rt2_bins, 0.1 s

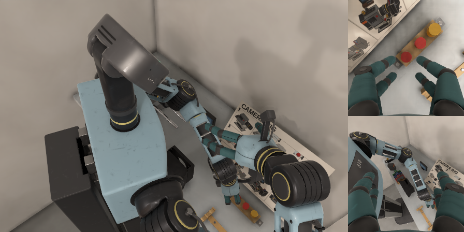R 281 -108 586, 4 84 -54, 96 -18 -22, 112, tips 19 -66 131, 19 66 131, -19 66 131, -19 -66 131. L 401 -76 60, 28 -12 -95, -42 -91 -1, 38, tips 18 27 131, 19 -27 131, -19 -27 131, -19 27 131. Base. Camera 19 -397 1113, 23 58 -78, 93 -36 0

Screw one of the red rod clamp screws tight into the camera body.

0 128 128 128 128 128 128 0 128 128 128 128 128 128 128 128 128 128 128 128 128 128 128 128 128 128 168 128 128 128 128 128 128 128 128 128 128 128 128 128 128 128
